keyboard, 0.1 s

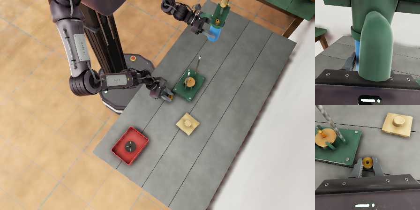R 57 1178 479, 67 71 -23, -32 0 -95, 26. L 298 1030 796, 89 25 -38, -39 0 -92, 57. Base. Camera 1974, -1 94 34, 100 1 0

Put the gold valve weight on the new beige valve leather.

R> x25 L> x17
